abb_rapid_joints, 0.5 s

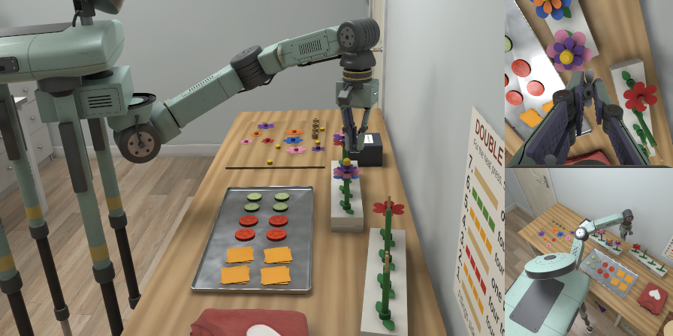R joints -16 113 81 71 70 106 70, 755 -216 1042, -1 0 -100, 78 -62 -1, 10. Torso joints 615. Base. Camera 417 -1302 1479, 8 91 -40, 99 -11 -7
MoveAbsJ [-16.5,112.9,80.6,70.6,70.1,106.2,69.6], vmax, fine, tool0;
g_MoveTo 10.3;
Set_torso [615.2];
Set_base [0.0,0.0,0.0];

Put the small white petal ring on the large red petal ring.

MoveAbsJ [-1.6,109.0,86.3,55.5,76.0,103.4,78.8], vmax, fine, tool0;
g_MoveTo 9.7;
Set_base [0.0,-0.1,0.0];
